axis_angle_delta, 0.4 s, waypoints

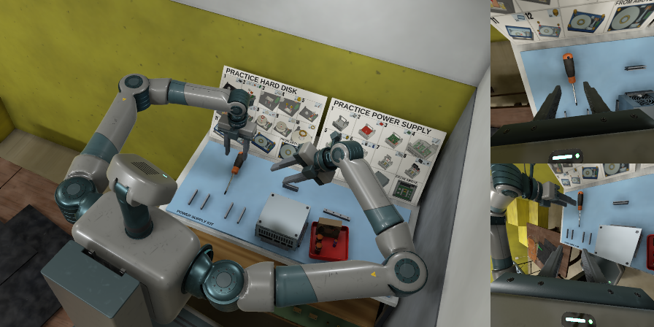R 499 -174 316, -5 67 -74, 6 -74 -67, 48. L 634 64 123, -1 0 -100, 17 -98 0, 57. Base. Camera -365 -507 1496, 55 29 -78, 51 -86 4

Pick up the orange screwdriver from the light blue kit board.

right position: 0.0 0.0 0.0; rotation: -0.31 0.90 -0.32 0.1
left position: 0.0 0.1 -1.4; rotation: 0.28 -0.20 0.94 1.1
base: 0.0 0.0 0.0
